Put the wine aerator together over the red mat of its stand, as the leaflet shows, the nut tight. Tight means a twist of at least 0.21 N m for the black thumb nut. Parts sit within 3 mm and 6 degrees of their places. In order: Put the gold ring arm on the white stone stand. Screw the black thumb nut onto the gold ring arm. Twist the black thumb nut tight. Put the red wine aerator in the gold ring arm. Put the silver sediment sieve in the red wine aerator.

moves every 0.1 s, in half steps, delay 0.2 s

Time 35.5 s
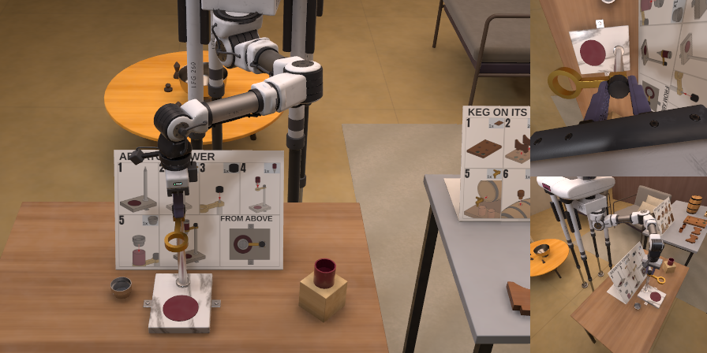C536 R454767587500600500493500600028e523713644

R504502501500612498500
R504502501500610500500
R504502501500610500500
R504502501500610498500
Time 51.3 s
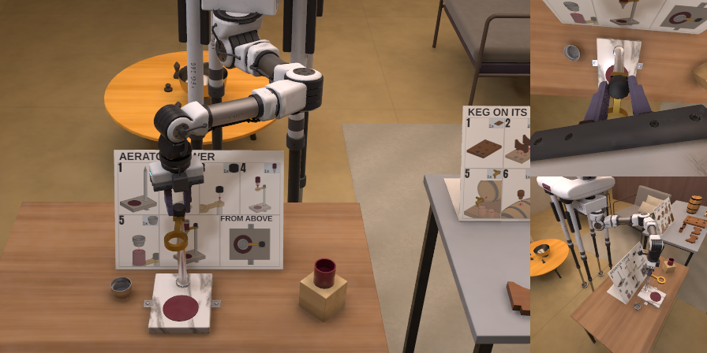C536 R454768587500600500597499523028e523718643

R502502500500600500500
R502502500500562500500
hold
R502502500500504500500
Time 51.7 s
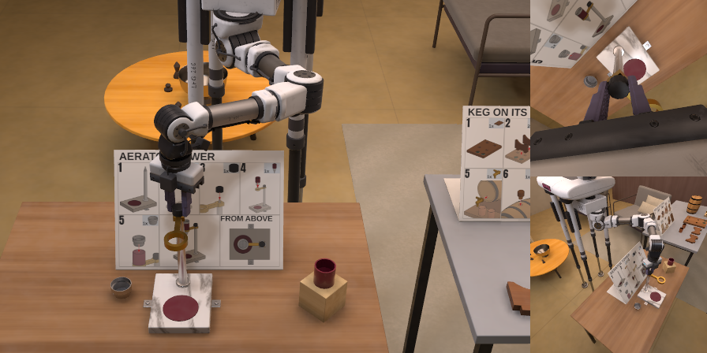C536 R454768587501600500587500451028e523720642

hold
hold
R502502500500500500511
hold
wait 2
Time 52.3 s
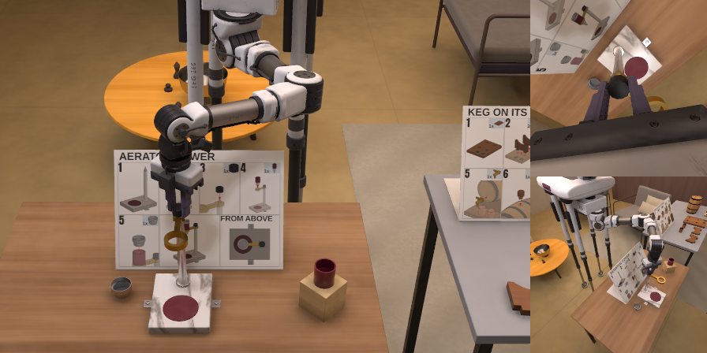C536 R454768587501600500585500447028e523720642

hold
hold
R500500500500488500500
R500500500500450500500
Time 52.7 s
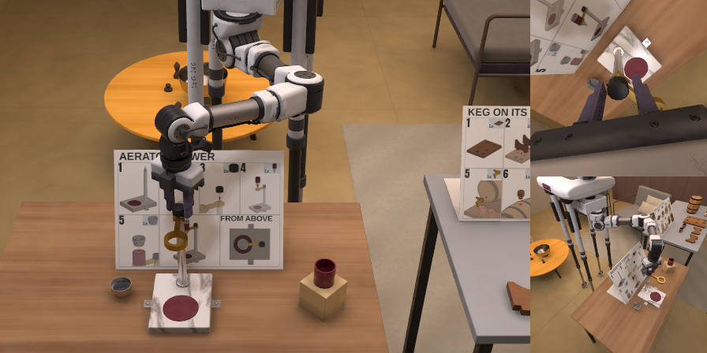C536 R454768587501600500585500447039e523720643

R500500500500412500500e500498500
R500500500500392500500
R498500500500390500500
R500500500500390500500
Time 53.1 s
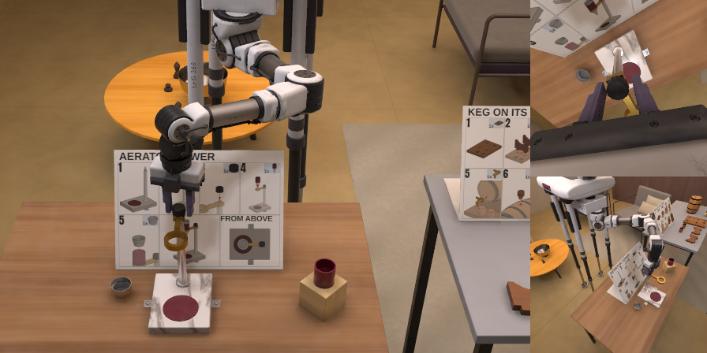C536 R454768587501600500599499488039e523720643

R500500500500390500500
R500500500500388500500
R500500500500388500500
R500500500500390500500
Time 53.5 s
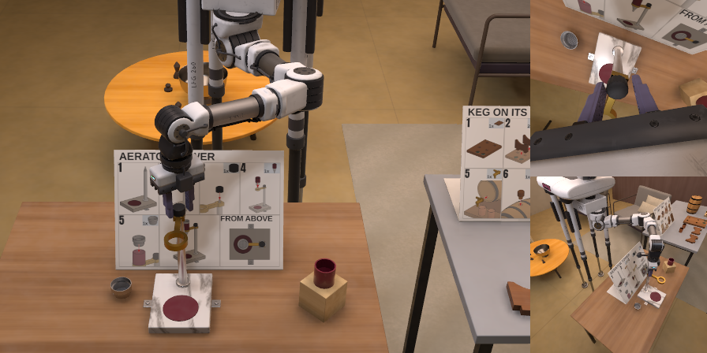C536 R454768587501600501578499563039e523718643

R500498500500390500500e498494500
R500498500500388500500
R500500500500388500500
R500500500500390500500
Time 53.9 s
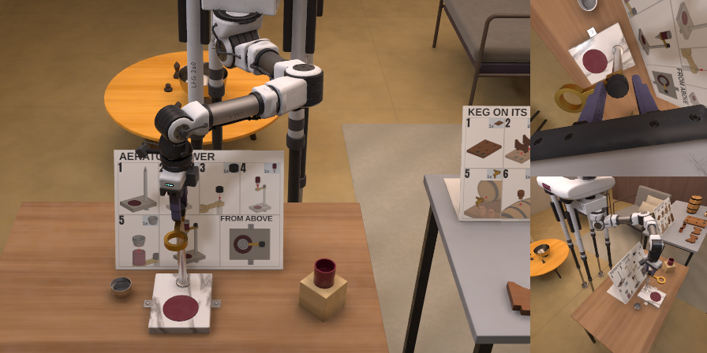C536 R454768587501600501508499600039e523716643

R500500500500390500500
R500500500500390500500
R500500500498388500500
R500500500500388498500
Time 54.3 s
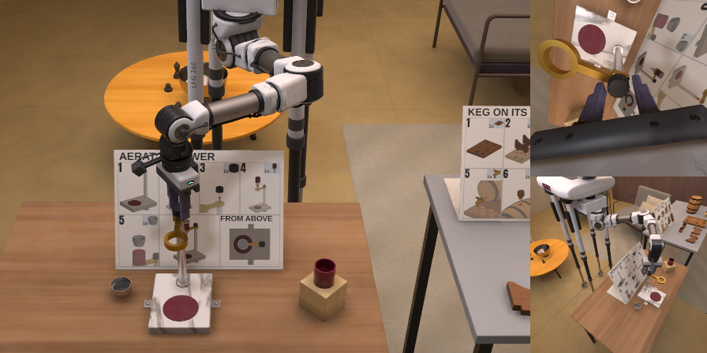C536 R454768587500600501434500575039e523713644

R500500500500390500500
R498500500500390500500e498490502
R500500500500390500500
R500500500500388500500
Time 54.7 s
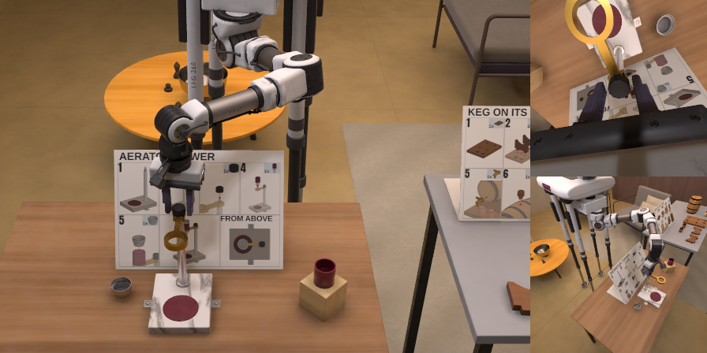C536 R454768587500600501400500504039e523710644

R500500500500388500500
R500500500500390500500
R500498500500390498500
R500500500500390498500
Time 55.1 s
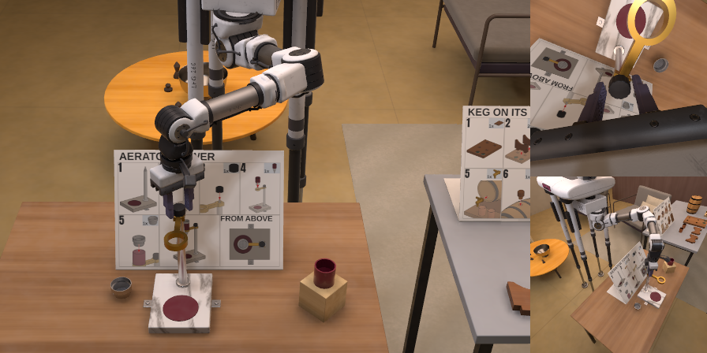C536 R454768587500600501428501431039e522707645

R500500500500400500500
R500500500500438500500
R500500500500476500500
hold
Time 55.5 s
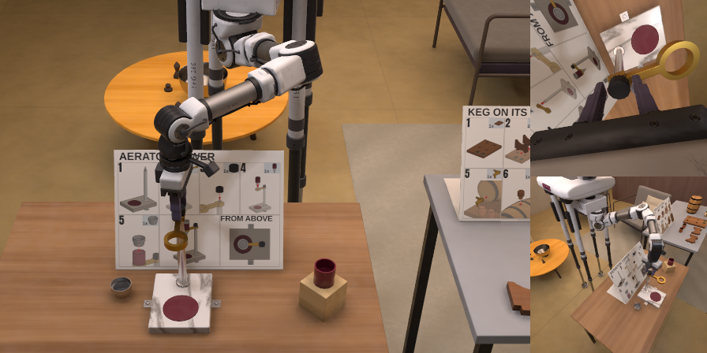C536 R454768587501600501493501400039e521702646

hold
R500500500500502500461
hold
hold
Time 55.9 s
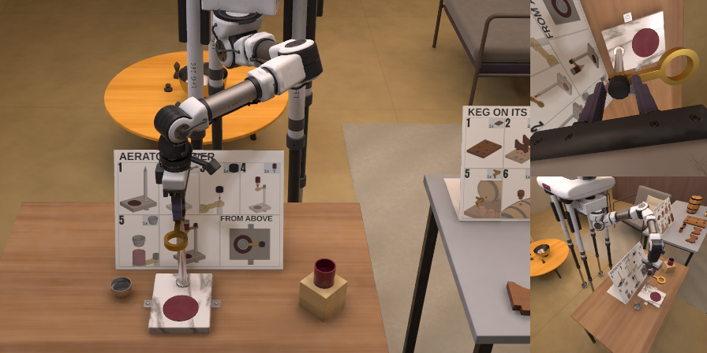C536 R454768587501600501497501400039e521702646

hold
hold
hold
R500500500500510500500
R500500500500550500500
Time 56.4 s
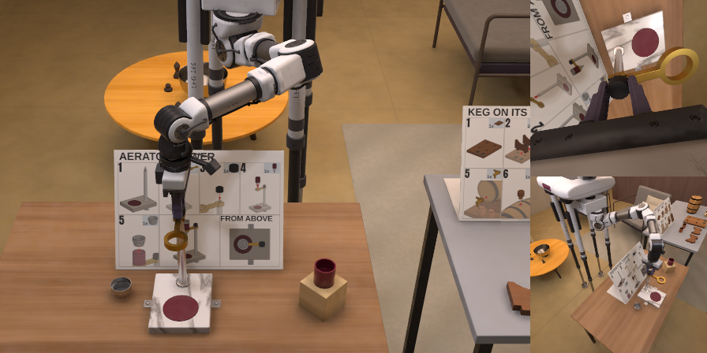C536 R454768587501600501497501400028e521702646

R500500500500590500500
R500500502500608500500
R500500502500610500500e509528496
R502500502500612500500
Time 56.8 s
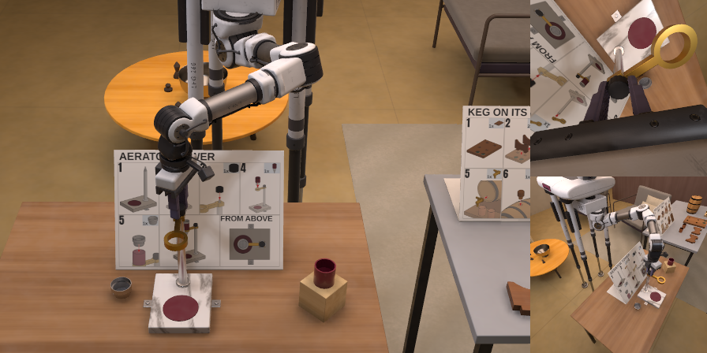C536 R454768587501600501455501411028e521703645

R502500502500612500500
R502500502500612500500
R502500502502612500500
R502500502502612500500
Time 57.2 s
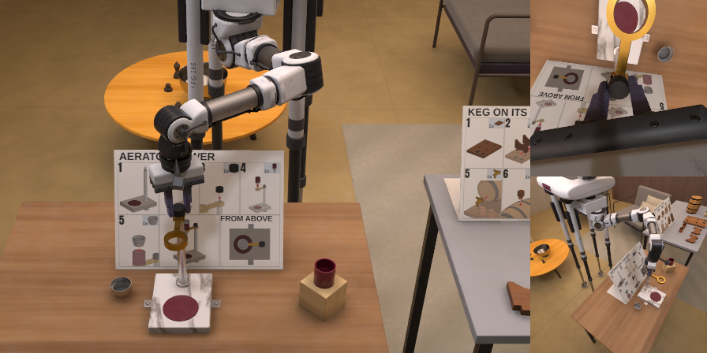C536 R454768586501600500404501471028e522708644

R502500502502612500500
R502500502502612500500
R504500503502612500500
R504500503502612500500
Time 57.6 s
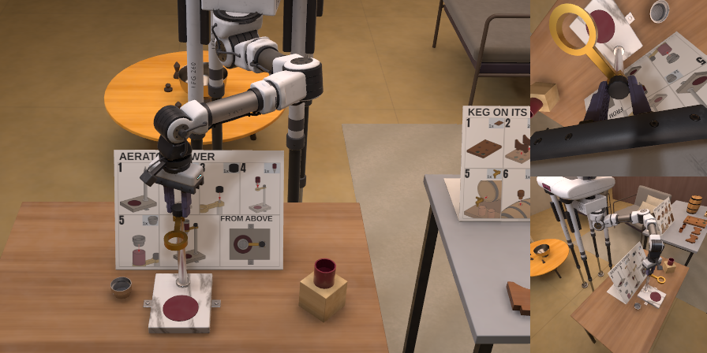C536 R454768586501600500413500549028e523712644

R504500503502612500500
R504500503502612500500
R504500503502612500500
R504500503502612500500
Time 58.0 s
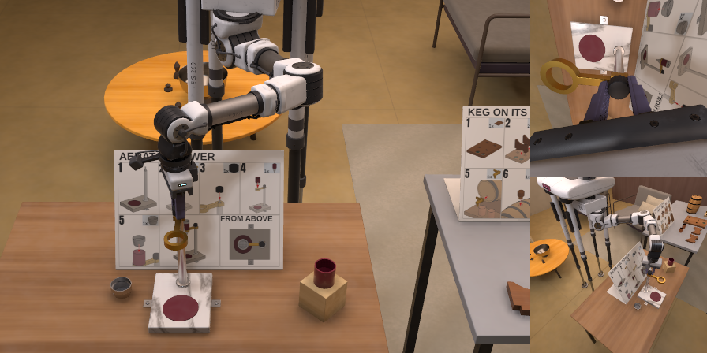C536 R454768587500600500476500597028e523715643

R504500501502612498500
R504500501502612498500
R504502501500612498500
R504502501500612498500
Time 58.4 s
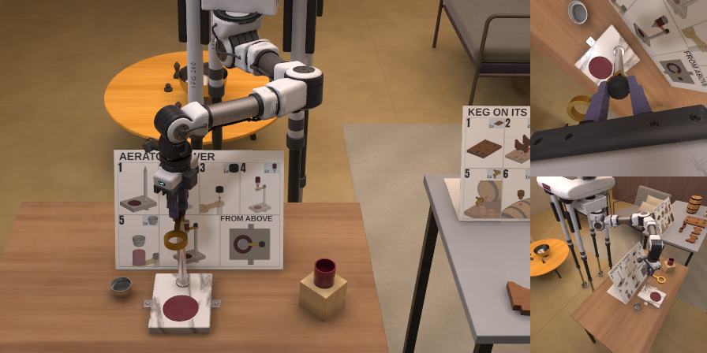C536 R454768587500600500554500584028e523717643

R504502501500602498500
R504502501500562498500
R504502501500524498500
hold
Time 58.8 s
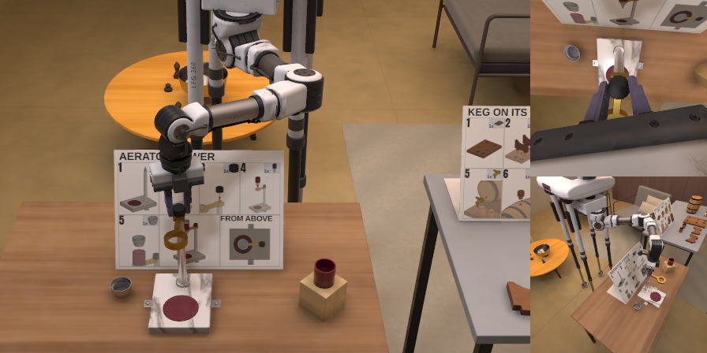C536 R454768587500600500597500526028e523719643

hold
R500500500500500500500
hold
hold
hold
R500500500
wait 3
R500500500500500500540
R500500500500500500540
R500500500500500500540
R500500500500500500540
